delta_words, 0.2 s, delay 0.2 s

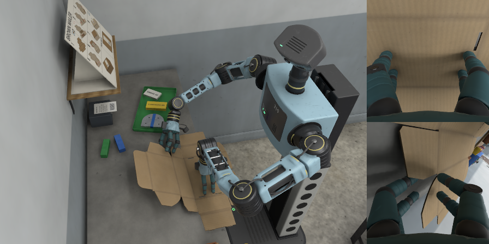R -84 1197 988, -18 55 -82, 53 -65 -55, 31, tips 19 -23 131, 19 23 131, -19 24 131, -19 -25 131. L 85 1234 849, 0 100 0, 21 0 -98, 112, tips 19 66 131, 19 -67 131, -19 -66 132, -19 66 131. Base. Camera 1249, -1 72 70, 100 1 0

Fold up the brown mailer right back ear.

R right 35 up 15 away 14 tipaway 1 tipleft 1 close 1t500500500i500499500m500499500r500501500 L left 1 down 5 near 1 tipaway 0 close 1t500500500i500503501m500502501r500497501
